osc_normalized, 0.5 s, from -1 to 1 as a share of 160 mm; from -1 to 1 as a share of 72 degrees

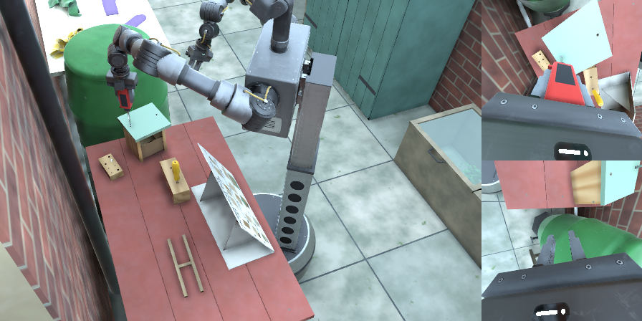R 450 -197 260, 32 37 -87, 56 67 49, 27. L 617 124 337, 0 1 -100, -99 -10 -1, 42. Base. Camera -110 1382 1576, 13 -65 -75, -97 -23 4

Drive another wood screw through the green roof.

[0.000, 0.000, 0.000, 0.000, 0.000, 0.000, 0.51, 0.000, 0.000, -0.013, 0.000, 0.000, 0.000, 0.42, 0.000, 0.000, 0.000]
